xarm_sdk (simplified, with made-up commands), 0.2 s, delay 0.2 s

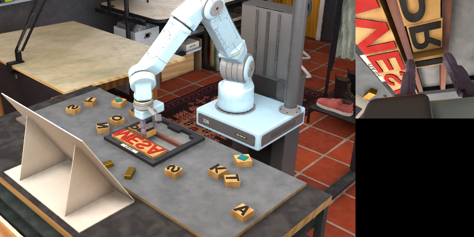R 542 -11 58, 0 0 -100, -100 0 0, 43. Base. Camera 1501 1130 855, -62 -64 -45, -71 70 -1
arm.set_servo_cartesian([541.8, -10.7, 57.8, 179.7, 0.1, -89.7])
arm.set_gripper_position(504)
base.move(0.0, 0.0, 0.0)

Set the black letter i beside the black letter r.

arm.set_servo_cartesian([541.3, -13.6, 45.5, 179.8, 0.0, -89.7])
arm.set_gripper_position(389)
base.move(0.0, 0.1, 0.0)
